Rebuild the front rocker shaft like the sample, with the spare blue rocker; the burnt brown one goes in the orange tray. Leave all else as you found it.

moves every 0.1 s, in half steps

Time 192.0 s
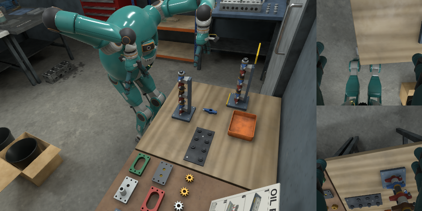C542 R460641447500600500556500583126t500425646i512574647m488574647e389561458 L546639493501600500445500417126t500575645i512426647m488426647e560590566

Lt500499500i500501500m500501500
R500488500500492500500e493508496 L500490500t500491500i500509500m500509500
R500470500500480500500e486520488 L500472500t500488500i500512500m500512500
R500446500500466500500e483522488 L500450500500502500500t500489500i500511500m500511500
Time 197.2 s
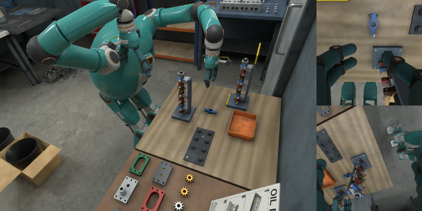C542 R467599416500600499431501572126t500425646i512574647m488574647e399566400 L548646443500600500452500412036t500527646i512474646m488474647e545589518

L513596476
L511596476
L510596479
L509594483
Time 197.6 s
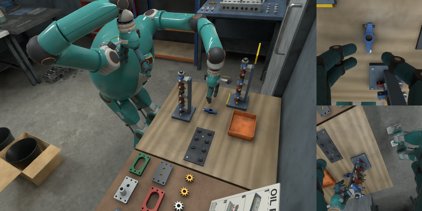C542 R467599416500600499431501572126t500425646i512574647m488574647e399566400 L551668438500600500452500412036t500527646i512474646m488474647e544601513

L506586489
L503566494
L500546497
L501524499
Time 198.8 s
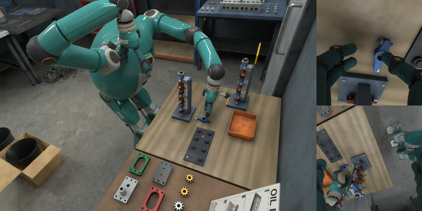C542 R467599416500600499431501572126t500425646i512574647m488574647e399566400 L544681428488599495478492403036t500527646i512474646m488474647e536614504

L475498468494472511500
L486500483497484506500
hold
hold
hold
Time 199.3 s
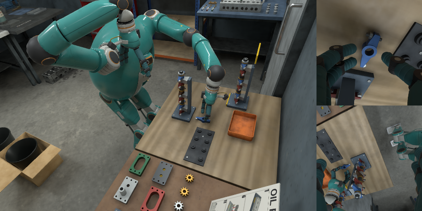C542 R467599416500600499431501572126t500425646i512574647m488574647e399566400 L542681425485599492489490401036t500527646i512474646m488474647e533615502

hold
L497506497500518500500
L493514496500538500500
L489518494500544500500
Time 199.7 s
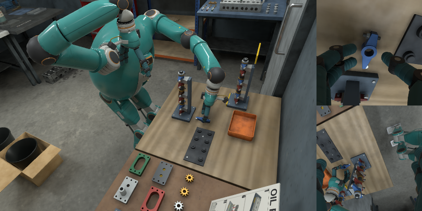C542 R467599416500600499431501572126t500425646i512574647m488574647e399566400 L541683424484599495471490405036t500527646i512474646m488474647e530616499

L492518494499542499500t500496500i500504500m500504500
L494520497499526499500t500490500i500511500m500511500
L497522500t500496499i500503499m500503499
L499514499t500498500i500502500m500502500
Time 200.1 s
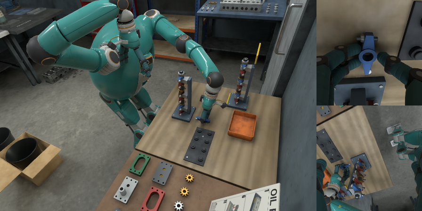C542 R467599416500600499431501572126t500425646i512574647m488574647e399566400 L540687424484599497456490411024t500521645i512480646m488480646e523620495

L500504500500500500500t500498500i500501500m500501500
Lt500492498i500505500m500507499
Lt500486495i500510498m500511497
Lt500485494i500512496m500512496
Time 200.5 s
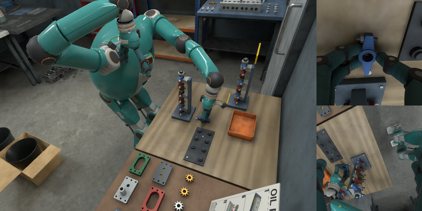C542 R467599416500600499431501572126t500425646i512574647m488574647e399566400 L540687424484599497456490411018t500518645i512482646m488482646e522620495

hold
Li500512496m500511496
L499502499
hold
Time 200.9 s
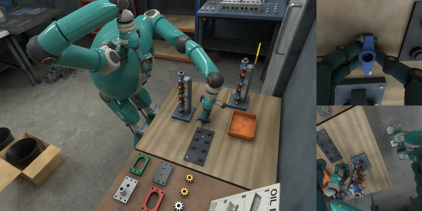C542 R467599416500600499431501572126t500425646i512574647m488574647e399566400 L540687424484599497456490411018t500517644i512482645m488483646e522620495

hold
R504492496 L499482499
R512484492 L499458499
R514488489 L504430502t500491497i500508498m500507498
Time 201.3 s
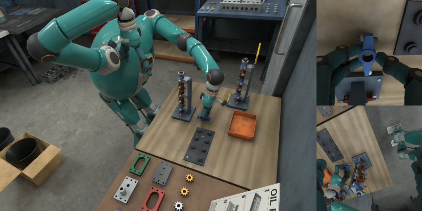C542 R469597415500600499431501572126t500425646i512574647m488574647e399564401 L539681424484599497456490411018t500517645i512482646m488483646e524617496

R516498488 L504412507
R510502490 L509402519
L513400531
L514402541t500490496i500509497m500508497
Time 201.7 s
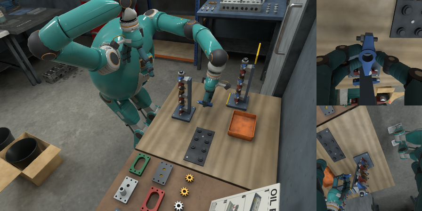C542 R471597413500600499431501572126t500425646i512574647m488574647e400563402 L542659429484599496456490411018t500518645i512482646m488482646e534605503

L516402546t500488496i500510497m500509497
R500500500 L516402546501500501500t500487495i500511496m500510496e530438543
L512402544t500486495i500512496m500511497
L504402543t500489496i500510497m500509497
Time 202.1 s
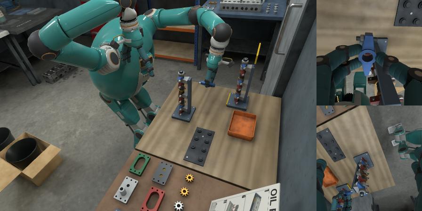C542 R471597413500600499431501572126t500425646i512574647m488574647e400563402 L544638439484599497456490411018t500517645i512482646m488482646e542592513

L500402541t500491497i500509497m500508498
L491400537
L481400532m500507498
L467402526
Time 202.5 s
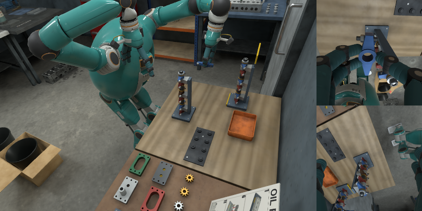C542 R471597413500600499431501572126t500425646i512574647m488574647e400563402 L541616447484599496456490411018t500518645i512482646m488482646e543580520

L454406519
L445414511
L443424507501496501500
L456442509503472497500
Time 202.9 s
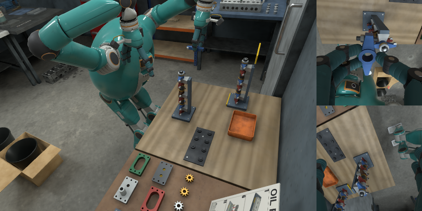C542 R471597413500600499431501572126t500425646i512574647m488574647e400563402 L530598449484599496460490409018t500518645i512482646m488482646e537570520

L473458512503448494500
L483470517503436492500
L485480517506432492500t500489496i500510497m500509497e488464525
L485492517507430493500t500488495i500511496m500510496
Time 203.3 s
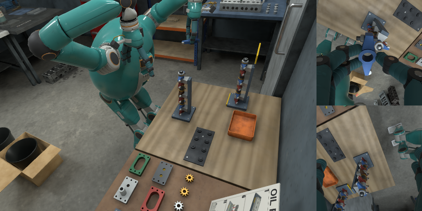C542 R471597413500600499431501572126t500425646i512574647m488574647e401563402 L526592453493600494507494400018t500518645i512482646m488482646e535562525

L485500517507430493500t500486495i500512496m500511496
L487510515509428495500
L487518515510430496500
L487522512509440497500i500512495
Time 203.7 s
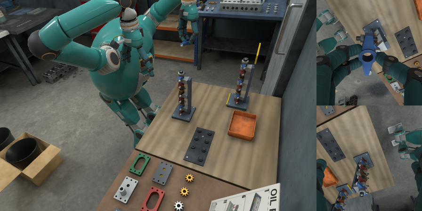C542 R471597413500600499431501572126t500425646i512574647m488574647e400563402 L523595456499600498556499417018t500517645i512482646m488483646e533557528

L490522510507452499500
L496514507504472499500
Lt500489496i500510497m500509497
Lt500491497i500508498m500507498
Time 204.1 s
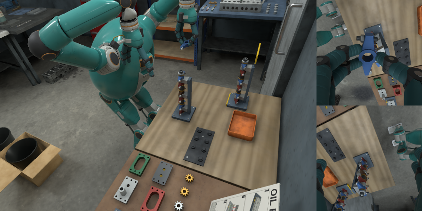C542 R471597413500600499431501572126t500425646i512574647m488574647e401563402 L522597458500600500570500428018t500518645i512482646m488483646e533556529

L500500500i500508497
Li500509497
B499498502
B499493506
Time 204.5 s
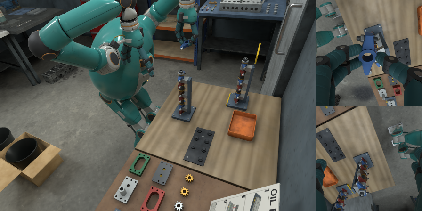C542 R471597413500600499430501572126t500425646i512574647m488574647e400563402 L522597458500600500570500428018t500518645i512482646m488482646e533557529

B498488511
B497483516
B497478520
B496474523
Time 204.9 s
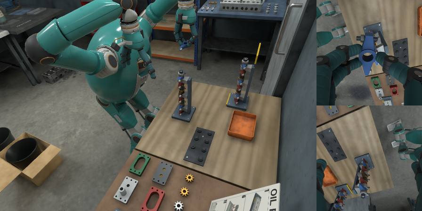C542 R472597408500600499427501568126t500425646i512574647m488574647e402563394 L520597455500600500573500432018t500518645i512482646m488482646e528557527

B496471526
B495468529
B495466530
B495464532
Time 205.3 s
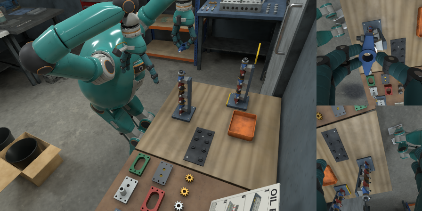C542 R473597399500600499421501561126t500425646i512574647m488574647e405563380 L518597451500600500579500439018t500518645i512482646m488482646e519557523

B495463532
B495464532
B495465532
B495466531
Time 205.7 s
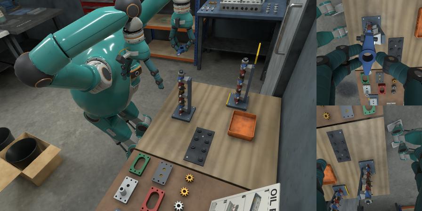C542 R476597390500600499415501553126t500425646i512574647m488574647e410563364 L515597445500600500585500447018t500518645i512482646m488482646e510557518

B496468529
B496471526
B496475522
B497479519
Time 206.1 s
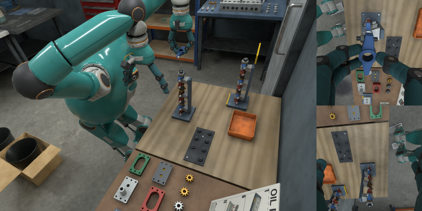C542 R479598383500600499412501547126t500425646i512574647m488574647e416563351 L514597441500600501589500454018t500518645i512482646m488482646e503557513

B498483515
B498488511
B499493507
hold
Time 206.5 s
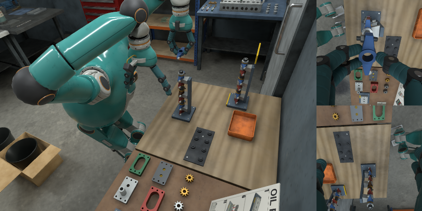C542 R481597380500600499410501544126t500425646i512574647m488574647e419563346 L514597439500600501590500456018t500518645i512482646m488482646e500557510

hold
hold
hold
hold
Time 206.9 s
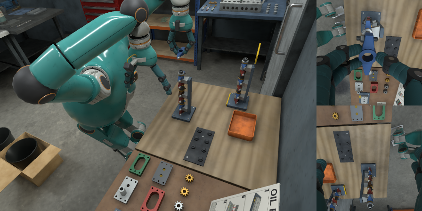C542 R481597381500600499410501544126t500425646i512574647m488574647e419563346 L514597440500600501590500456018t500518645i512482646m488482646e500557510

L485500490500496500500
L465502478499492501500
L444508465497486500500
L430516456496480498500
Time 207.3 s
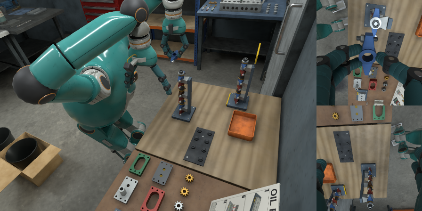C542 R481597381500600499410501544126t500425646i512574647m488574647e419563346 L505599434500600499593499464018t500518645i512482646m488482646e498555508

L426534454496476498500
L429552457496472498500
L443572466494472500500
L460588475494474500500t500490496i500510496m500508497
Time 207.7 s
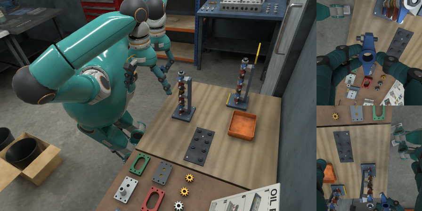C542 R481597380500600499410501544126t500425646i512574647m488574647e419563346 L491612425502600496599497483018t500518645i512482646m488482646e495554502

L476598487496474501500t500488495i500512495m500510496
L487602493497476500500t500486494i500513495m500511496
L494602497496478498500e509516489
L499602501496480498500
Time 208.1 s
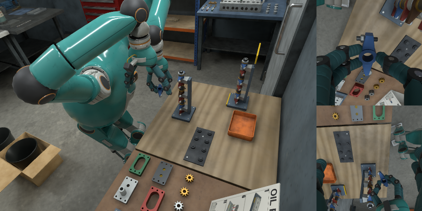C542 R481597380500600499410501544126t500425646i512574647m488574647e419563346 L489635423504600493600496502018t500517645i512483646m488483646e497558499

L500602503496480498500
L499604501496478498500
L499604501497478497500
L499602501497480497500
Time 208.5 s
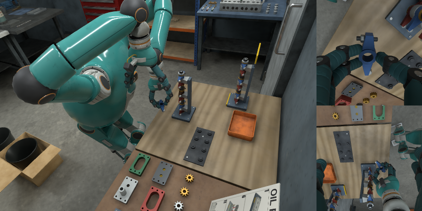C542 R481597380500600499410501544126t500425646i512574647m488574647e419563346 L489658423507599492598495518018t500517645i512483646m488483646e499564494

L499602501497480497500
L499600501497480497500
L500586500497482497500
L500570500497486497500
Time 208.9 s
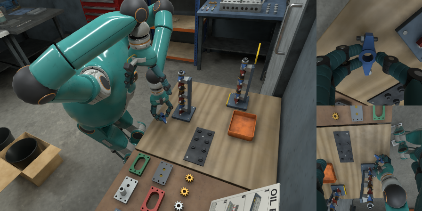C542 R481597380500600499410501544126t500425646i512574647m488574647e419563346 L489678423510599491595494532018t500517645i512483646m488483646e499572485

L500554500
L500540500
L500528500t500489496i500511496m500508497
L500518500t500492497i500509497m500507498
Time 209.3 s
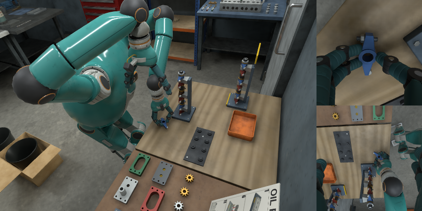C542 R481597380500600499410501544126t500425646i512574647m488574647e419563346 L489687423510599491594493533018t500518645i512483646m488483646e499577480

L499508501
Lt500491497
Lm500506498
hold
Lt500493498i500506498m500505499
Lt500498499i500502499m500502499
L500498500t500501500i500499500m500499500
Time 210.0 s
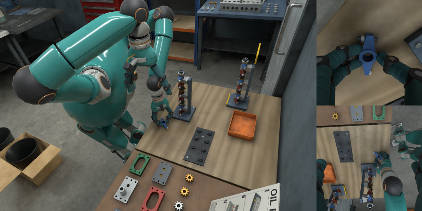C542 R481597380500600499410501544126t500425646i512574647m488574647e419563346 L489687424510599491594493533020t500519645i512482646m488482646e499578480

Lt500502500i500498500m500498500
Lt500503500i500497500m500497500
Lt500504500i500496500m500496500
Lt500506500i500494500m500494500
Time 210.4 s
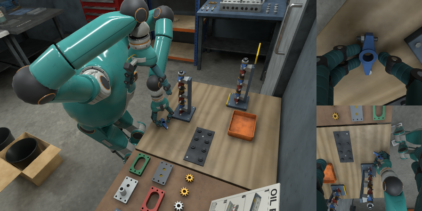C542 R481597380500600499410501544126t500425646i512574647m488574647e419563346 L489687424510599491594493533027t500523645i512478646m488479646e499577480

Lt500505500m500494500
Lm500496500
L500498500t500502500
L500482500i500499501
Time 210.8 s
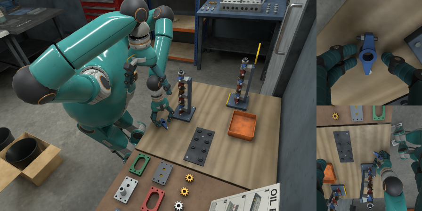C542 R481597380500600499410501544126t500425646i512574647m488574647e419563346 L489686424510599491594493533036t500527645i512474646m488474646e499577480

L500462500500502500500t500497500i500502501m500503500
L501448499501520501500t500495500i500504500m500505500
L503442500501540501500t500495500i500505500
L503442500500558503500t500495500i500505500m500505500
